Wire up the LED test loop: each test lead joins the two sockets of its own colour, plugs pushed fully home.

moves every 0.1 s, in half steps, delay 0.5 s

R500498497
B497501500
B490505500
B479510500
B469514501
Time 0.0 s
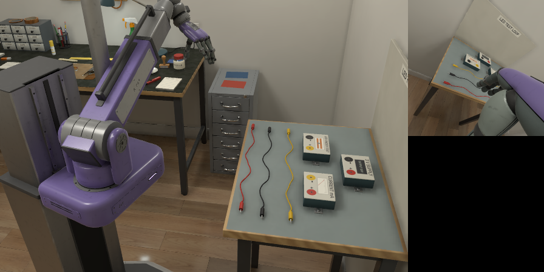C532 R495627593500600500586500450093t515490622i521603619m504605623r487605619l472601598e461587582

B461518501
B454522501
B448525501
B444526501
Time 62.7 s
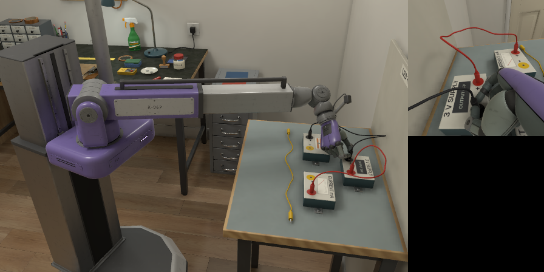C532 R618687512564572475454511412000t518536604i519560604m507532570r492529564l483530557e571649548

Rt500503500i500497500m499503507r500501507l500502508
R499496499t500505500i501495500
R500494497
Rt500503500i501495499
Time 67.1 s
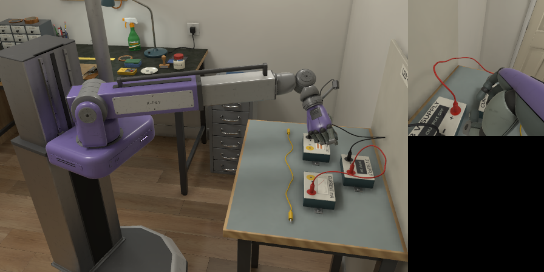C532 R600670504549585479477489403004t518531604i518564605m507535585r491531577l482532568e554633541

R449508441478462541500l500500501
R450518442478462541500
R449524441479462542500
R449526441479462542500
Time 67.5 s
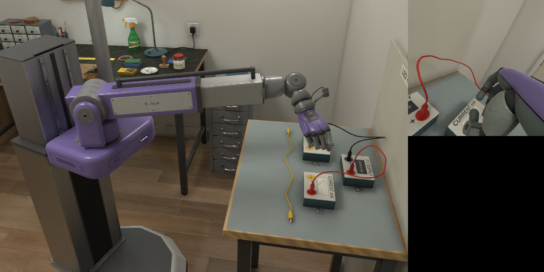C532 R589668492529593476510472404004t518531604i518564605m507536586r491532578l482532569e543631530

R450526442478460541500
R452528444478462541500
R450530442479462542500
R452530444481462541500
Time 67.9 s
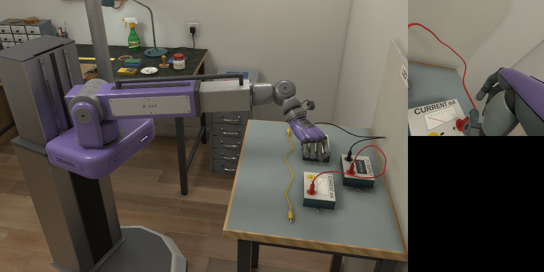C532 R579670480508594467545467417004t518531604i518564605m507536586r491532578l482532570e533633520

R456532448479462539500
R467540460482468534500
R476544473485474528500
R486530486491486517500
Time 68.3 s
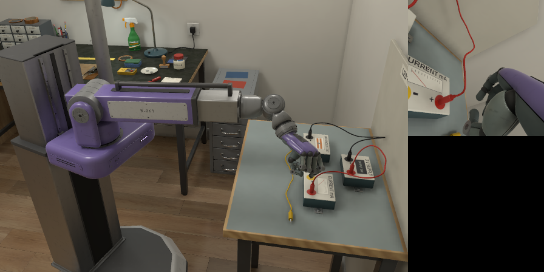C532 R568676467492588453575474439004t518531604i518564605m507536586r491532578l482532570e524638510

R493512496497494506500
hold
hold
R499498499
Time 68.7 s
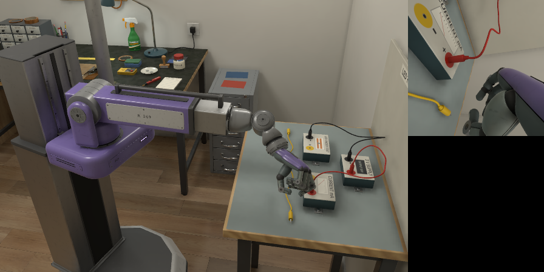C532 R559683456483576438593491463004t518531604i518564605m507536586r491532578l482532570e516644502

hold
hold
hold
hold
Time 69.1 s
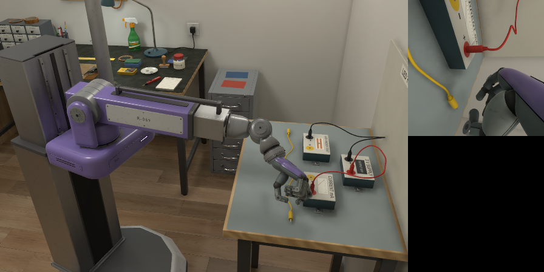C532 R558687455482573434595497470004t518531604i518564605m507536586r491532578l482532570e515647501

R499520499
R499542499
R499552499500498500500
R499546499
R499532499
R499518499500500500500
R497506500
hold
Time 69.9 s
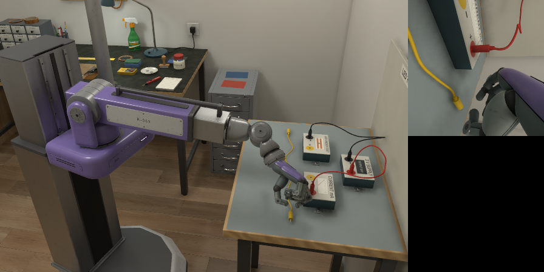C532 R558691454482573434595497470004t518531604i518564605m507536586r491532578l482532570e515651500

hold
hold
R499500499t500503500i500497499
R499502499t501505500i501495499
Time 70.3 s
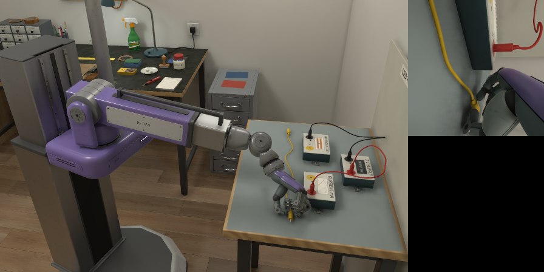C532 R558699454482572433596497471004t518531604i518564605m507536586r491532578l482532570e515657500

R499506499t501505500
R499510499i501495499
hold
R497510500t501502500
Rt501497500
Ri500498500
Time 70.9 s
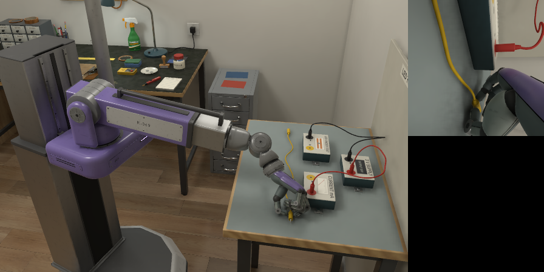C532 R558699454482572433596497471000t517534604i518562604m507536586r491532578l482532570e515657500

Rt501502499i501496499m500500499r500499499l501500500
Rt501507498i501493497m500499496r500499496l501499497
R499500501t502510496i502490495m500498496l502499496
R497490503m500498496r500499496
R499476504i502491495m500498496r500499496l502500496
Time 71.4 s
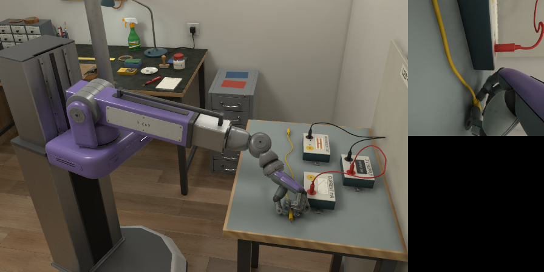C532 R558699454483572433596496471000t517536604i518561604m507536587r491532578l482532570e515658500

R499464504t500505497i501495497m500498496r500499496l501499496
R500456506t500503498i500497499m500499496r500499496l501499496
R500456506m500499496r500499496l501499496
R499470504m500499496r500499496
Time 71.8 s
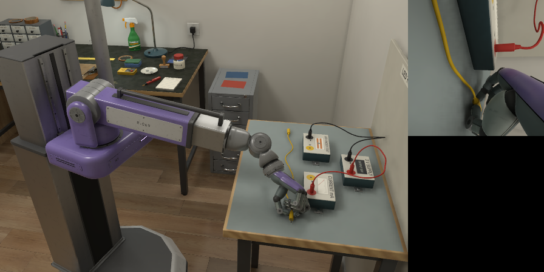C532 R558699455483573434596496471000t517538603i519560604m507535583r492531575l482531567e515657500

Rm500499496r500499496
R499496499
Rm500501498r500500497l500501499
hold
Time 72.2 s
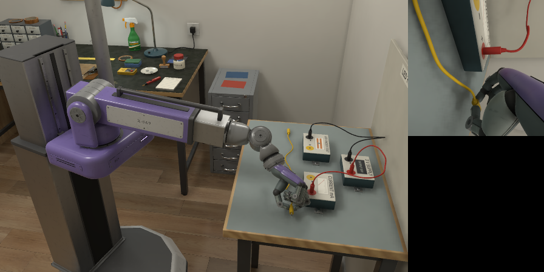C532 R558693456482572433596497471000t518537603i519559604m507532579r492530571l483530562e515652501

R499498501500502497500
R504490510506514483500m500500499r500501497
R511480520513528468500
R515474527518536461500
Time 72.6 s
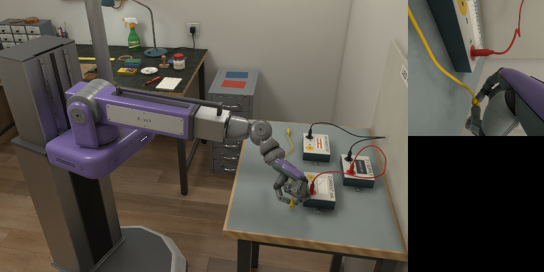C532 R558689456482572433596497471000t518537603i519560604m507531574r492528568l484530559e515649502

R515474527519538459500t500504498i501496497m500500499
R515476527518538461500t500505498i501495497l501500500
R515474527516538459500t500506497i501494497m500500498r499500498
R515474527516536459500t501507496i501493496
R515474527518536458500t501508496i501492496
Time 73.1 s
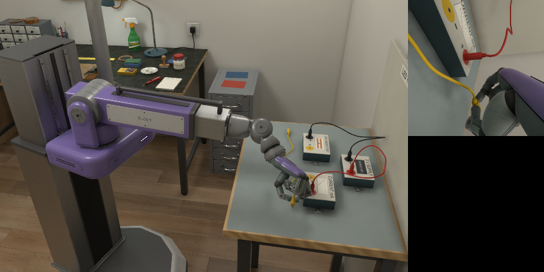C532 R560688459484577438591488461000t518537603i519560604m507532572r492529565l483531558e516648504

R515478527518538458500
R516480529518538458500t502510495i502491495
R518482527518538458500
R516486526518536461500
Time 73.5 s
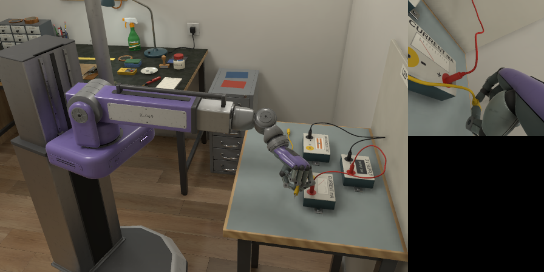C532 R563683465493588452571470436000t517537603i519559604m507532571r492529565l483531557e520645509

R515492527518536461500
R516494529518538458500
R516494529518538458500
R515494527518536461500
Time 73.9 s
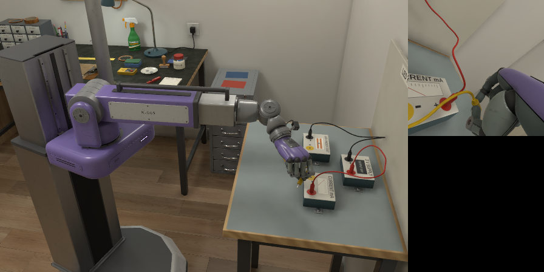C532 R568679471510592463540463416000t517537603i519559604m507532570r492529564l483531557e523642515

R515496527518536461500
R518496527518536458500
R518496527518538458500
R516500526518538461500
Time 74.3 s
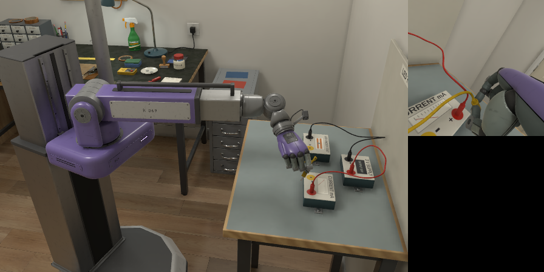C532 R572677478528591470506467406000t518538603i519559604m507532570r492529564l483531557e528641521

R512512521516534462500
R510522516516530465500
R505530511513524473500t501509495i501493496
R505532509509516483500t500506497i500496498
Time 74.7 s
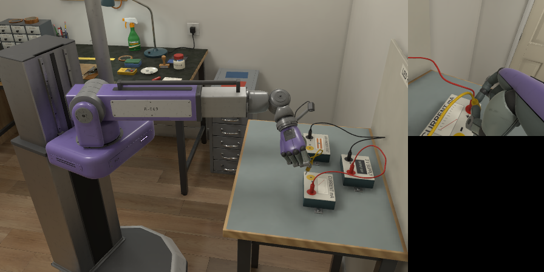C532 R577676484547584471473482405000t518538603i519559604m507532570r492529564l483531557e533641526

R501522504503508492500t501505497
Ri500496498m500500501
Ri501496498
hold
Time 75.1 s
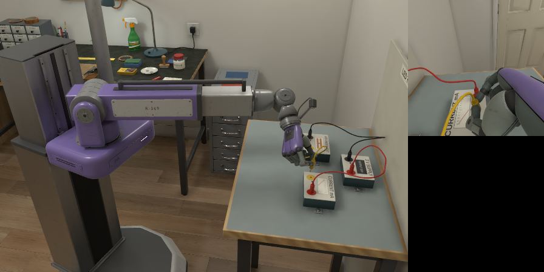C532 R580678488560572467448504415000t518538603i519559604m507532570r492529564l483531557e537642530

hold
R499500499
R497504500500498500500
R496506499
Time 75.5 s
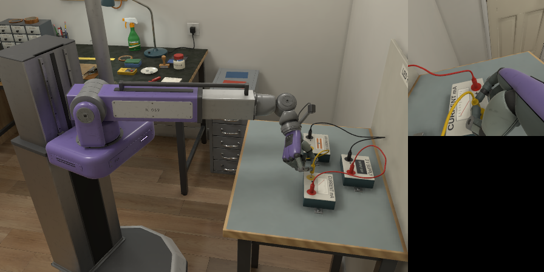C532 R581683489564568464442512419000t517537603i519559604m507532570r492529564l483531557e538646532

R496506499
R499506499
R500506500
R497504500
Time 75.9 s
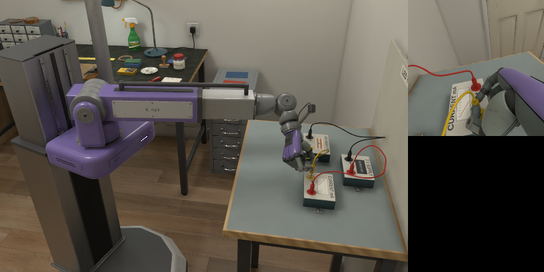C532 R581683489563569465442512419000t518538603i519560604m507532571r492529564l483531557e539646531

hold
hold
hold
R499500499t500506497i501494497m500500501r500500499l500500502
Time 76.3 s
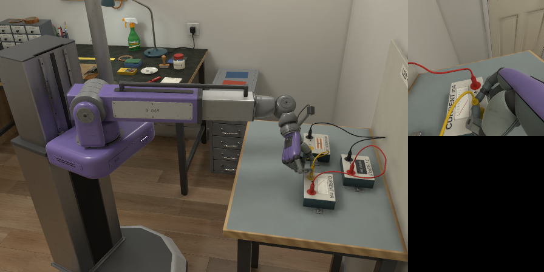C532 R581684489564569465443511419000t518538603i519560604m507532571r492529564l483531557e538648531

R499502499t501510494i502490495m500500502
R499504499t501515491i502486492m500500501
R499504499t502516489i503485490m500500499l501500500
R500504497t502518488i502484489
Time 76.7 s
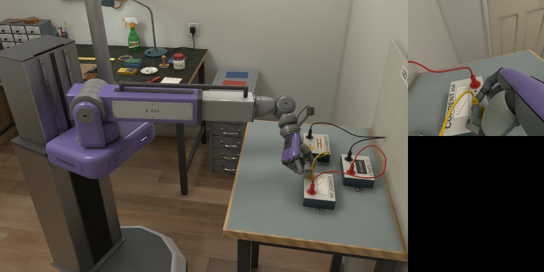C532 R581685489564569465443511419000t518537603i519560604m507532571r492529564l483531557e538648531

R500506497t503519486
R499510499m500500499r500500498
R499512499t502520485
hold
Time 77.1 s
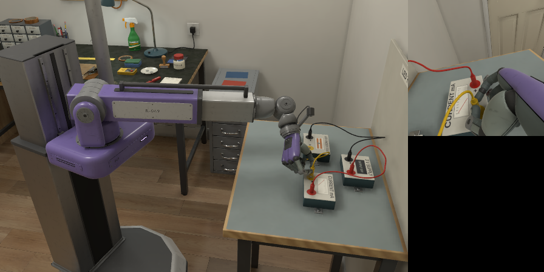C532 R581686490564569465443512419000t518537603i521558604m507532572r492529565l482531558e538649531

hold
R500506500t500516489i502489494
Rt500506497i501496498r500500499
R500502497t500499500i499500500r500500501l500500501
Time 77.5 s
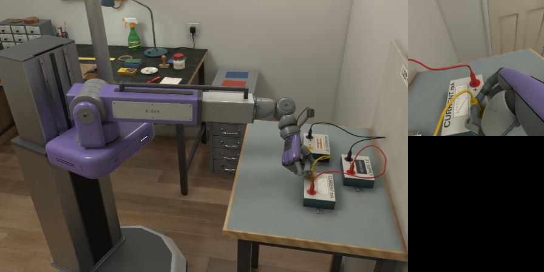C532 R581687489564569465443511419000t519537604i519557603m507532570r492529564l483530557e538650531

R501498496i499501500r499500500l500500501
R503492494t500498500i499501500r500500499l501500500
R503490494i500502500r500500499l500500499
R501492496t501496502i499503501
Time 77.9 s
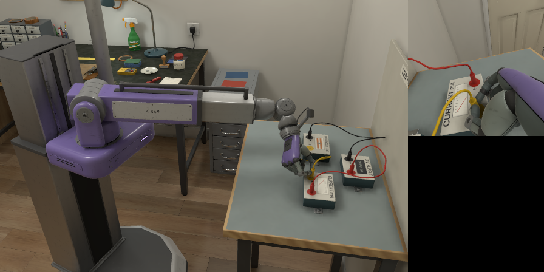C532 R581687490564569465443511419000t519538604i521557603m507532570r492529564l483530557e538650531

Rt500494501i499505501m500500504r500500503l500500503
Rt500494500i499505502m500501507l500501509
Rt499498499i499503501m500500509r499501509l500501506
Rt499501499m499503509l501500506
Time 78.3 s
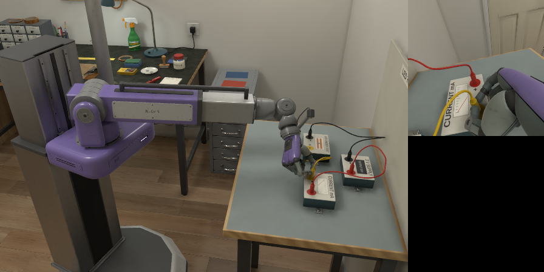C532 R581687489564569465443512419000t518536604i519559603m507532570r492529564l482530557e538650531

Rt499505499i500496499m499504510r499502509l500502508
R499496499t500505500
Rt500504500i501496500
Ri501496500
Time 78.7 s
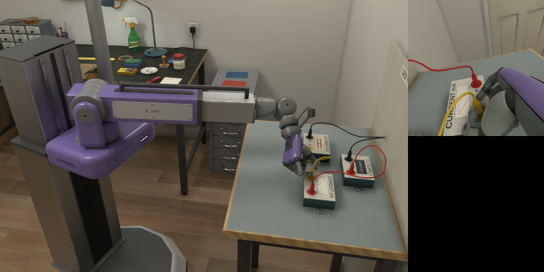C532 R582686489564569465443511419004t519529605i518564605m507533575r493529568l482531562e539649531

Rt500502500i501496500
Rt500498499i500499499
Rt501509494i502490493m500499498r500500497l501499498
R499498501t502519487i504482485m500498496r500499496l501499496
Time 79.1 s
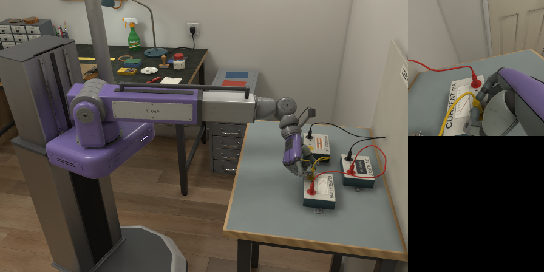C532 R582686489564569465443511419000t518534604i518562604m506536586r491531578l482532570e539649531

Rt504525482i505478480m500498496r500499496l502499496
R496496501t504524483i505479482m500498496r500499496l502500496
R494498500t504526481i505477481m500498496r500499496l502500496
R496504501m501499496r500499496l501499496
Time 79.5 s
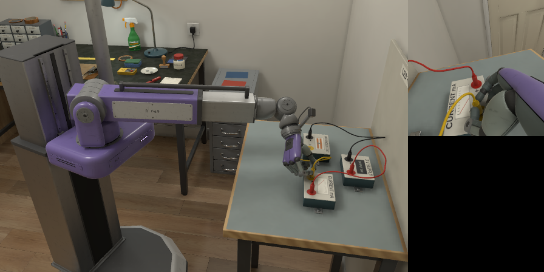C532 R582686489564569465443511419000t518534604i519559604m506536587r491531578l481533570e539649531

R497508500i506477480m501499496r500499496l501499496
R497512500m500499496r500499496l500499496
R499514499m500499496r500499496
R500516500m500499496r500499496l500500498
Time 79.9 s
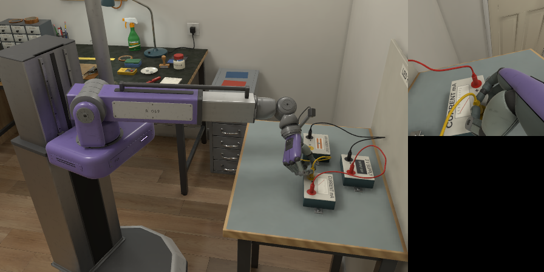C532 R582686489564569465443511419000t518537603i519557603m506534582r492530574l483531565e539649531

R501520501t503525480m500499496r500500496l500501498
R501522501
R501516501i506477480m500500497r500500497
hold
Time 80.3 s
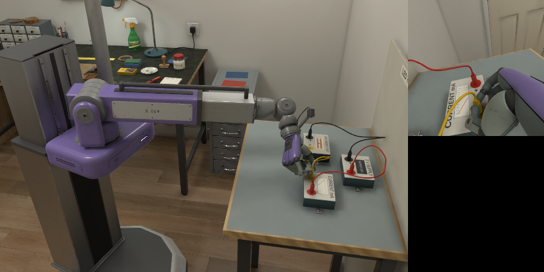C532 R582686489564568465443511419000t519537604i519557603m507533577r492529570l484530560e538650531

hold
R501508501t500514491i502487491
R501504501t499500500i500500501m500500501r500500501
R503500500t500499500i500501500
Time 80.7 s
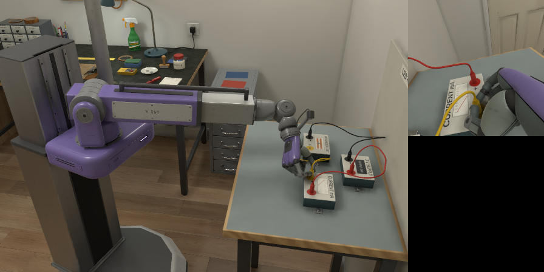C532 R581688489564568465443511419000t520537604i519557603m507531572r492528566l483531557e538651531

R501498499
R501496499t500499500i499500500
R497494500t500498500
R487484507t500494500i499503501m500500501
R476470512t498495500i499504501m500501503r500500503l499501504
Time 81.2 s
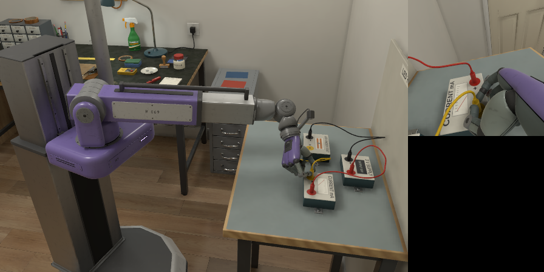C532 R581688489564569465443511419000t520537604i520559603m507532571r492528565l483531557e538651531

R469448516t498498500i499504501m500502510r499503506l499500506
R470436521499496501500t498500500m500502508r499502507l500500510
R475440532496486504500r499502508l500501507
R484454544496474507500i500499500m499501503r500500505
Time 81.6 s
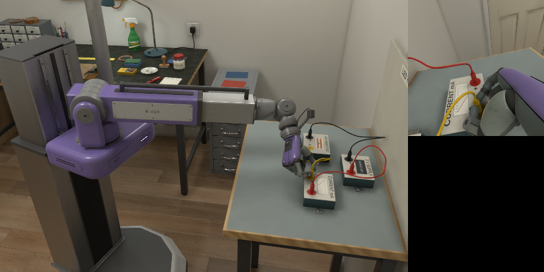C532 R581687489564569465443511419000t520534604i519561604m507532572r492528566l483531557e538650531

R490476559494462511500i500499500m499501503r500501503l500501502
R494492572493450515500m500501503l500500504
R494504581493444515500m500501503
R496508582493442515500m500501503l500500502
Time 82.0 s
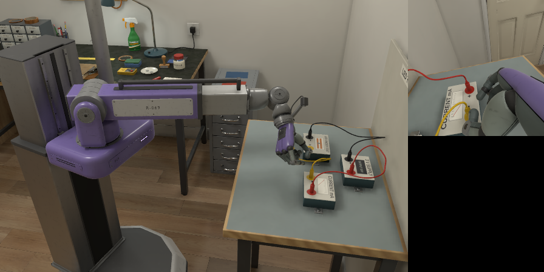C532 R576677494564569466445511417004t518531604i518565605m507533580r491530573l482531565e533643534

R497508581493442515500m500501503
R497508581491442517500m500501502
R497508581491442517500m500501501
R497508581493442515500
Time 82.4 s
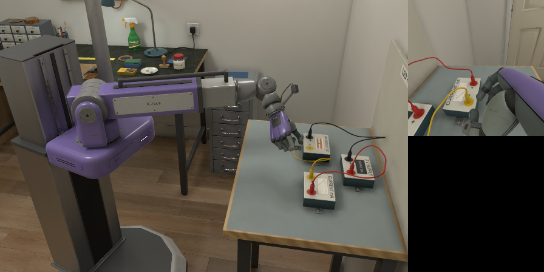C532 R574673508565574482471502404004t518531604i518564605m507534583r491531578l482532569e524638541

R498508582494442517500
R497508581494442517500
R500508581493442515500
R498508582493442515500
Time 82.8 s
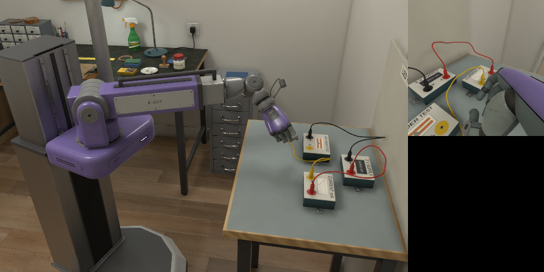C532 R574675525559581503511495401004t518531604i518564605m507535586r491532578l482532570e514638547

R500508581493442518500
R500508581493442518500
R501512579494442517500
R500516575494444517500
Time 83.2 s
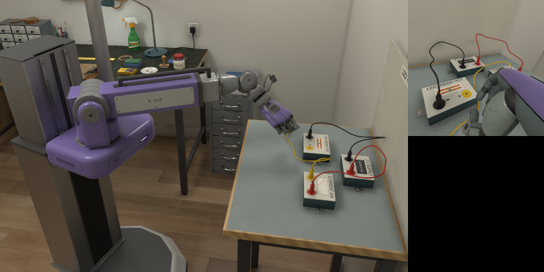C532 R573677543544588519551493414004t518531604i518564605m507536587r491532578l482532570e510638551

R500528558494450514500
R499536540497460511500
R500526520498476507500
R499510504
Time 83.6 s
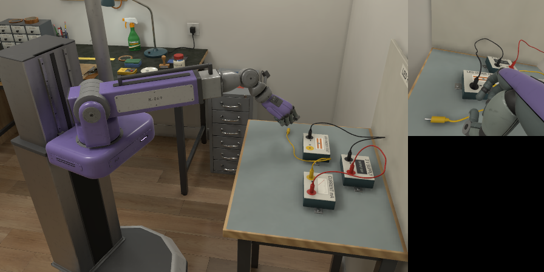C532 R572680561523594527581497442004t518531604i518564605m507536587r491532578l482532570e511636555

R499500499
hold
hold
R511516495507498499500
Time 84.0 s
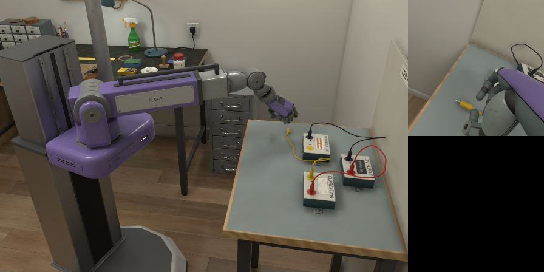C532 R572686572505596527596503471004t518531604i518564605m507536587r491532578l482532570e516638557

R523534492514496497500
R527542493516494496500
R523542495514494497500
R514538495509496497500
R506534497506498497500
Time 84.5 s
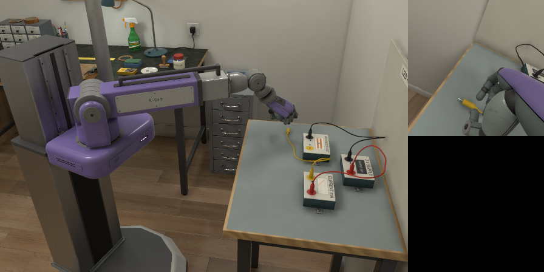C532 R572686572504596527596503473004t518531604i518564605m507536587r491532578l482532570e517639557

R501524499
R500514497
hold
hold
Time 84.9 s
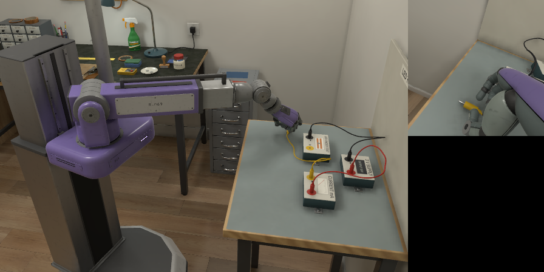C532 R577695571504593536597504477004t518531604i518564605m507536587r491532578l482532570e522647552

R497500500
hold
Ri500501501
Rt499503500i500497500
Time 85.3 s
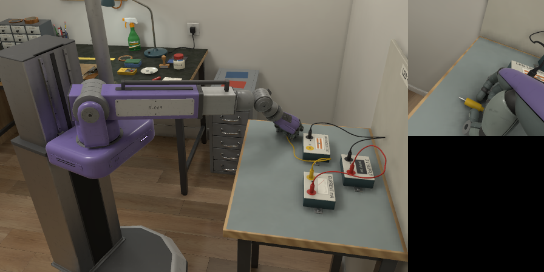C532 R578700571505592539597504478004t518531604i518564605m507536587r491532578l482532570e523652551

R497502500t500505501i501496500
R497504500t500504500i501496499
R499504499t500503500i500496500
R499504499i500496500
Rt500499500i500499500
Rt500503498i501497498m500499498r500499497l501500499
Rt500507496i501494496m500498496r500499496l502499496
